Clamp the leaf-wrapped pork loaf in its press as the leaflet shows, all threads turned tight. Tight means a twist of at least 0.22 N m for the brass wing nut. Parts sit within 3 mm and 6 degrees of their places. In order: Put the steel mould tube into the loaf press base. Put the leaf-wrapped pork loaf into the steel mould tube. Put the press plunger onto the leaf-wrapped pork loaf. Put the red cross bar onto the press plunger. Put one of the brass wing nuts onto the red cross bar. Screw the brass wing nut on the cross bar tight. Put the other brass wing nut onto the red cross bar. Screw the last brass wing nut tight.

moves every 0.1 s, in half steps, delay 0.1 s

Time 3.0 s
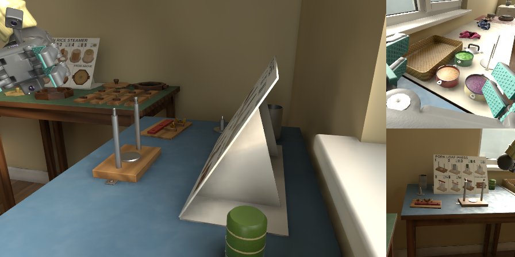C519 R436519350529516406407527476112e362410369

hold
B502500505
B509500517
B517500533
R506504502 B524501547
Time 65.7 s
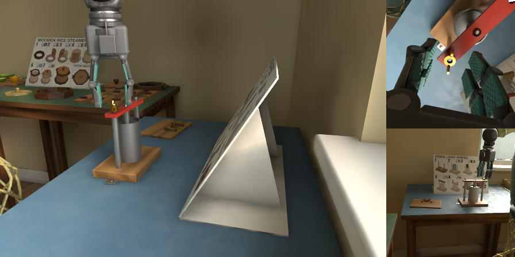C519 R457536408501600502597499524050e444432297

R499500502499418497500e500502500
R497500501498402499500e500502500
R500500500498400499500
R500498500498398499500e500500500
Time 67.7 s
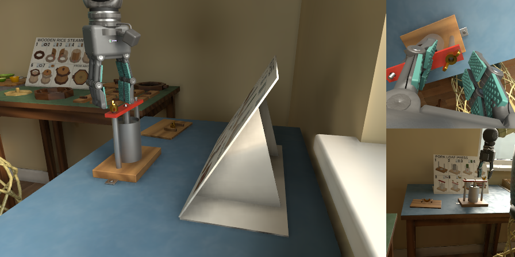C519 R457536407501600502429502430050e444433296

R499500502498400499500
R500500500498400499500e500500500
R500498500499398497500
R500500500499398497500e499502497
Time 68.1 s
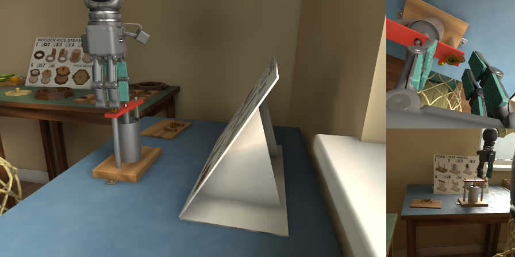C519 R457536408501600501498501400050e444433296

R500498500498400499500e499502497
R500500500498398499500e500504500
R500500500500398500500
R500500500500400500500e500502500
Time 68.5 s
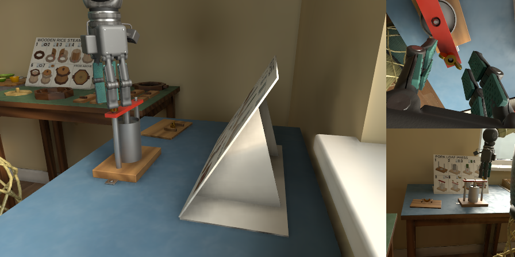C519 R457536407501600501568500427050e444433296

R499500502498410499460
R499500502498446499460e501502498
R500500500500482500460
R500500500500498500473
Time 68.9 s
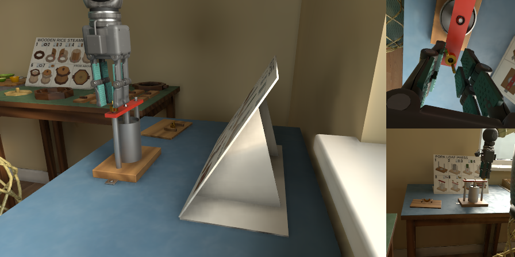C519 R457536408501600501596499471016e444433296

R500500500500500500500
hold
hold
hold
R499500502500542500500e500498500
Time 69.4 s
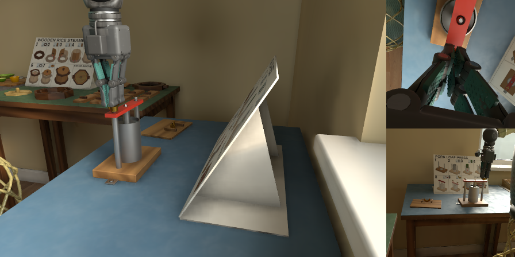C519 R457536407501600501596499472003e444433296

R499500502502586501500e500502500
R499500502502600501500
R499500502502602501500e500500500
R499500502502602501500e499506497
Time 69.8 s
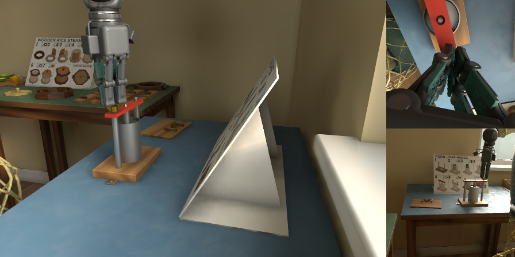C519 R457536407501600501563500422003e444433296

R499500502502602501500
R499500502502602501500e500500500
R499500502502602501500e499506497
R499500502502602501500
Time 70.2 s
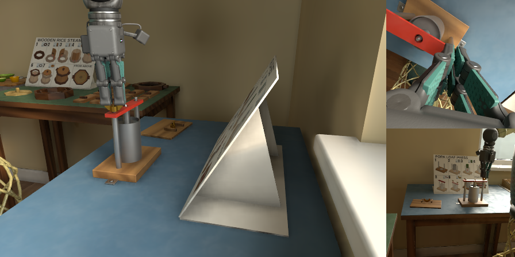C519 R457536407502600501491501400003e444433296

R499500502501602503500e500498500
R499500502501602503500e501508498
R499500502503600502500
R499500502503600502500e498500496
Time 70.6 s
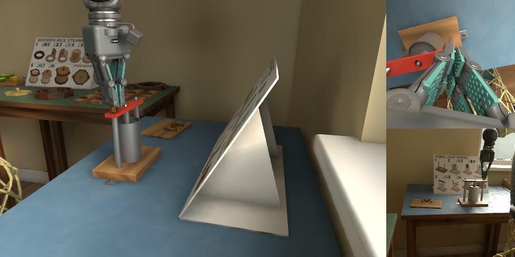C519 R457536407502600500424502435003e444433296

R499500502503602502500e498504496
R499500502503602502500e499508494
R499500502503602502500
R501500503503602502500e498500496
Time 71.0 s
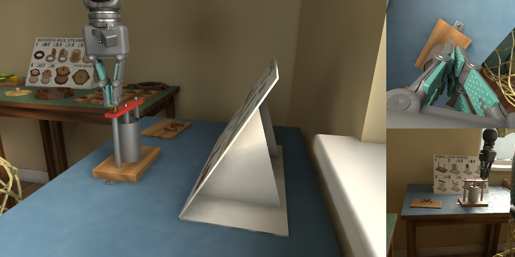C519 R457536407502600500400501506003e444433297

R501500503504602500500e495504492
R501500503504600500500e497508491
R501500503503602499500e499504494
R501500503503602499500
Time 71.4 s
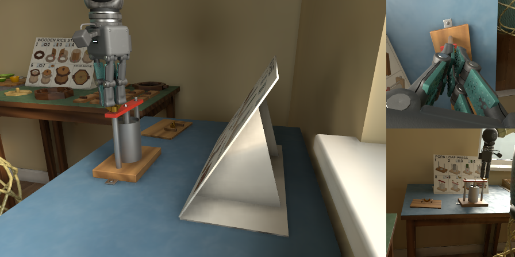C519 R457536407500600501433500574003e444433297

R501500503503602499500e498500496
R501500503503602499500e498502496
R501500503503600499500e498502496
R501500503502600501500e499502497
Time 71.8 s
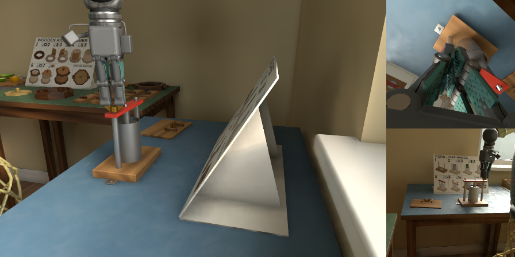C519 R457536407501600501503499600003e444432296

R501500503502602501500e500500500
R502500501502602501500e499502497
R500500500502602501500e499506497
R500500500502602501500
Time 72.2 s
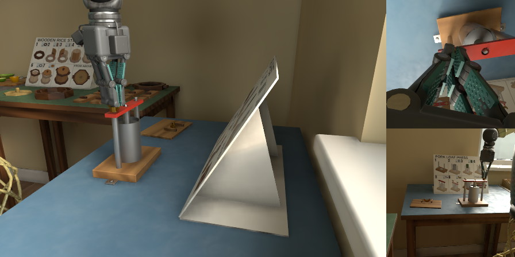C519 R457536407501600501572498570003e444432297

R500500500502592501540e498500499
R500500500502554501540
R500500500502518501540
R500498500502502501524
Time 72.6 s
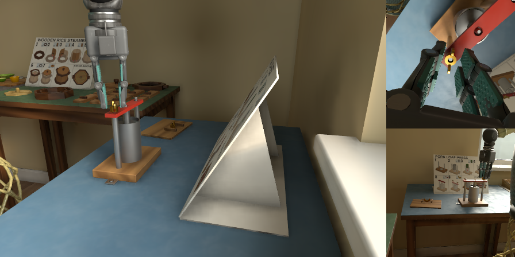C519 R457536407501600501597498524040e444432297

R499500502
hold
hold
hold
R500498500500458500500e500502500
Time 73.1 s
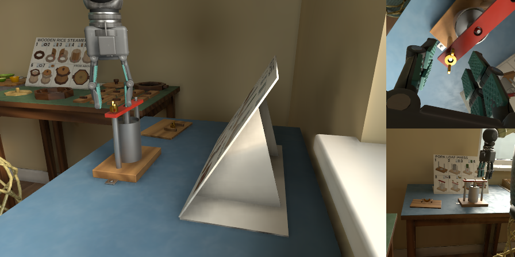C519 R457536407501600501597499524050e444432296

R500498500498416499500e500500500
R500500500499400497500e500502500
R499500502499398497500e500502500
R499500502498398499500
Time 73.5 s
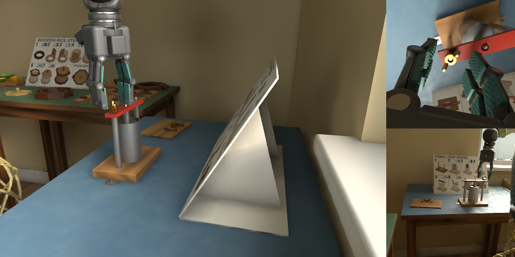C519 R457536407501600502567498574050e444433296

R499500502498398499500e500500500
R502498501498398499500
R500500500498398499500e500506496
R500500500500400500500
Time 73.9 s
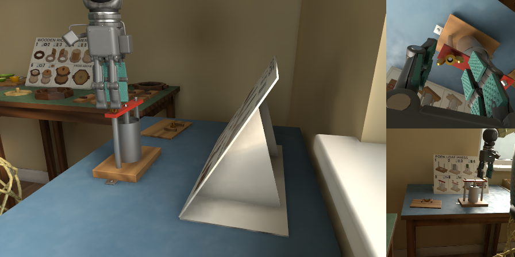C519 R457536407501600501496499600050e444432296

R500502500500400500500e500502500
R500500500498398499500e500500500
R499498502499398497500e500504500
R499498502499400497500
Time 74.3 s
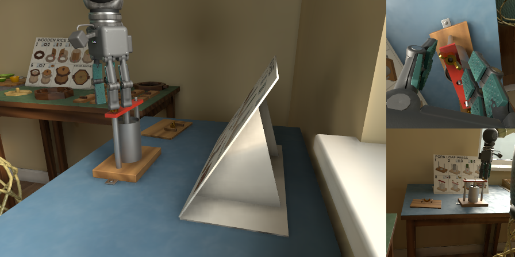C519 R457537407501600501427500569050e444433296

R500500500498400499500e500498500
R500500500498398499500e500504500
R500500500498398499500e500502500
R500500500498398499500e501502498
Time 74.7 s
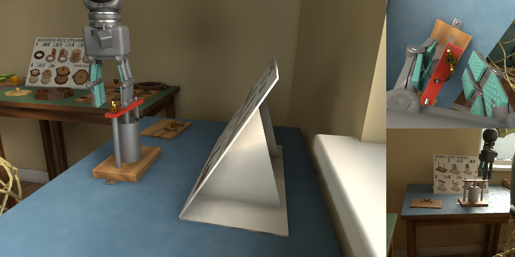C519 R457536407501600501400501499050e444433296

R499500502498400499500
R501498503501400498500e499498502
R499500502500398500500e499504497
R498500499498398499500e499504497
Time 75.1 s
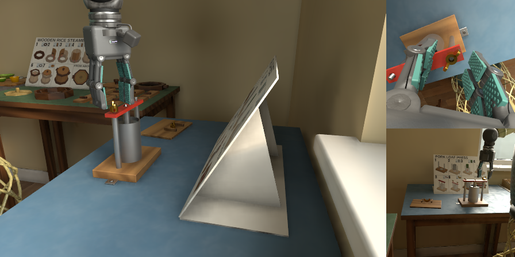C519 R457536408501600502429502430050e444433296

R500500500499398497500
R501500503499398497500e500500500
R499498502498398499500e501504498
R500500500498400499500
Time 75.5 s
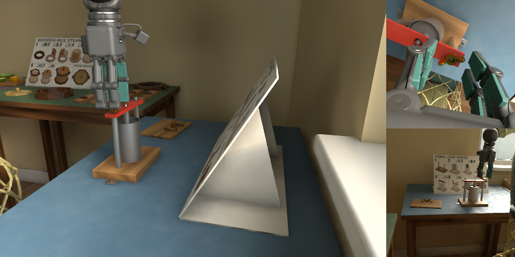C519 R457536408501600501498501400050e444433296

R500500500500400500500e499502497
R500500500498398499500
R500500500498398499500e500502500
R499498502498398499500
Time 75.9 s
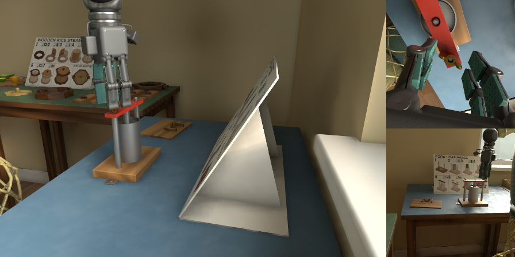C519 R457536407501600501568500427050e444433296

R500500500500410500460e499504497
R500500500500446500460
R500500500500482500460
R499500502500498500473
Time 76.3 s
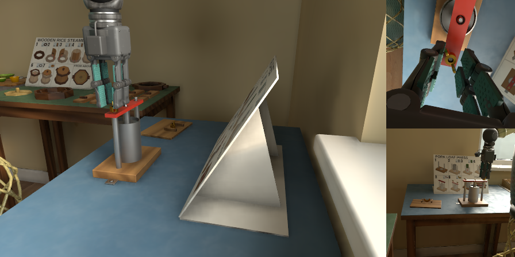C519 R457536407501600501596500472016e444433296

hold
hold
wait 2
R499500502500542500500e500502500
R499500502500586500500
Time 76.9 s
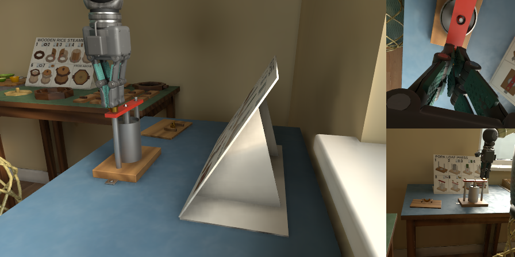C519 R457536407501600501596500471003e444433296

R499500502502602501500e500500500
R499500502502602501500e499506497
R499500502502602501500e499504497
R499500502502602501500e499502497
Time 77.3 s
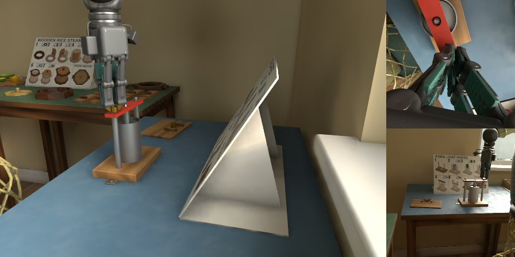C519 R457537407501600501555500416003e444433296

R499500502502602501500
R499500502502602501500e500500500
R499500502502600501500e499504497
R499500502501602503500e501504498
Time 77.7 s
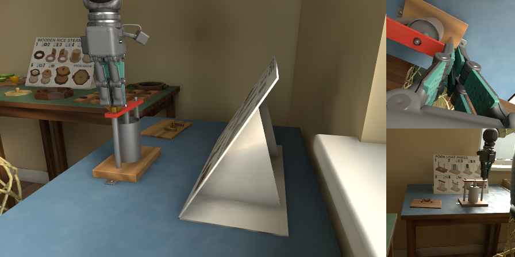C519 R457537407502600501481502402003e444433296

R499500502502602504500
R499500502502602504500e499502497
R499500502503602502500e498506496
R499500502503602502500e498506496
